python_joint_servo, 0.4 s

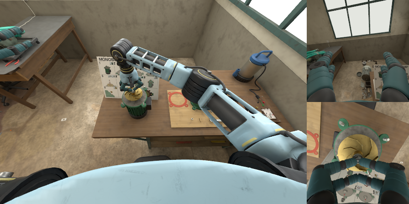R joints 75 -7 -72 59 -113 99 138, 496 83 232, 0 0 -100, -25 97 1, 3, tips 19 -9 109, 19 10 109, -19 5 107, -19 -5 106. L joints -7 47 47 137 -128 60 -83, 477 425 528, 100 4 -7, 3 -99 -14, 112, tips 19 66 131, 19 -66 131, -19 -66 131, -19 66 131. Torso joints 768. Base. Camera 122 -5 674, 53 -4 -84, -8 -100 0
right.servo_j([1.317, -0.128, -1.261, 1.034, -1.964, 1.720, 2.412])
right.gripper.move(0.003)
right.move_thumb(0.019, -0.009, 0.109)
right.move_index(0.019, 0.010, 0.109)
right.move_middle(-0.019, 0.005, 0.107)
right.move_ring(-0.019, -0.005, 0.106)
left.servo_j([-0.130, 0.828, 0.825, 2.391, -2.227, 1.041, -1.449])
left.gripper.move(0.112)
left.move_thumb(0.019, 0.066, 0.131)
left.move_index(0.019, -0.066, 0.131)
left.move_middle(-0.019, -0.066, 0.131)
left.move_ring(-0.019, 0.066, 0.131)
torso.move(0.768)
base.move(0.000, 0.000, 0.000)

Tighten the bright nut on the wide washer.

right.servo_j([1.308, -0.126, -1.244, 1.034, -1.983, 1.729, 2.665])
right.gripper.move(0.000)
right.move_thumb(0.019, 0.005, 0.097)
right.move_index(0.019, -0.010, 0.090)
right.move_middle(-0.019, -0.011, 0.092)
right.move_ring(-0.019, 0.010, 0.092)
left.servo_j([-0.130, 0.829, 0.824, 2.388, -2.227, 1.039, -1.451])
